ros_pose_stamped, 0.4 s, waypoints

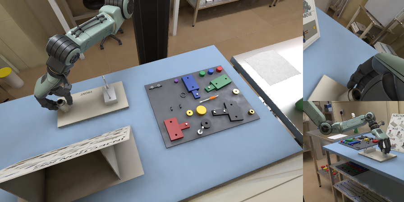R 689 -201 64, -1 0 -100, 40 -92 0, 36, tips 19 28 148, 31 83 150, 8 83 150, -13 48 80. Base. Camera 936 246 600, -51 -14 -85, -20 98 -4
pose: {position: {x: 0.6891, y: -0.2011, z: 0.0640}, orientation: {x: -0.979, y: -0.203, z: 0.003, w: 0.001}}
gripper: {position: 0.0359}
thumb: {thumb_x: 0.0189, thumb_y: 0.0284, thumb_z: 0.1484}
index: {index_x: 0.0313, index_y: 0.0832, index_z: 0.1501}
middle: {middle_x: 0.0085, middle_y: 0.0834, middle_z: 0.1498}
ring: {ring_x: -0.0133, ring_y: 0.0481, ring_z: 0.0798}
base: {forward: 0.0000, left: 0.0000, turn_left: 0.000}

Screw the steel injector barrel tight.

pose: {position: {x: 0.6888, y: -0.2024, z: 0.0632}, orientation: {x: -0.893, y: -0.449, z: 0.000, w: 0.004}}
gripper: {position: 0.0358}
thumb: {thumb_x: 0.0190, thumb_y: 0.0284, thumb_z: 0.1484}
index: {index_x: 0.0312, index_y: 0.0829, index_z: 0.1501}
middle: {middle_x: 0.0085, middle_y: 0.0833, middle_z: 0.1498}
ring: {ring_x: -0.0133, ring_y: 0.0481, ring_z: 0.0799}
